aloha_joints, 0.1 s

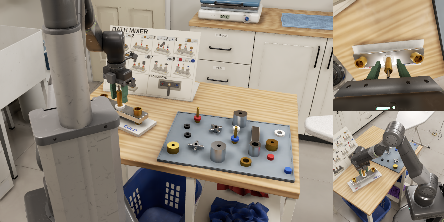R joints 24 42 87 0 52 37, 491 -267 100, 0 0 -100, -88 -48 0, 46. Torso joints 481. Base. Camera -660 67 737, 78 -36 -51, -42 -91 0
[0.425, 0.725, 1.512, -0.003, 0.900, 0.652, 0.42, 0.481, 0.000, 0.000, 0.000]

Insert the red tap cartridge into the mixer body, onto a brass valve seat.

[0.425, 0.652, 1.476, -0.003, 1.010, 0.651, 0.42, 0.481, 0.000, 0.000, 0.000]
